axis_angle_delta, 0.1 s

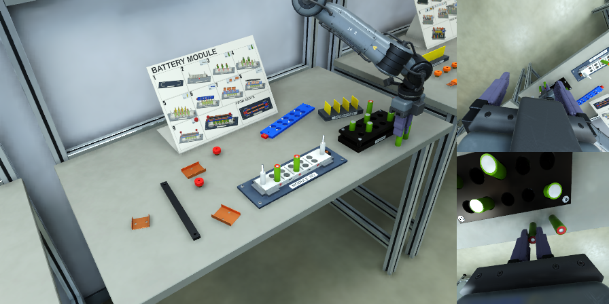R 115 -163 57, 0 0 -100, -78 62 0, 17. L 318 -39 348, 0 0 -100, 0 -100 0, 94. Base. Camera 1215 -317 747, -75 -30 -59, -31 95 -8

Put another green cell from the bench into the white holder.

right position: 0.0 -0.1 0.5; gripper: 0.0
base: 0.0 0.0 0.0
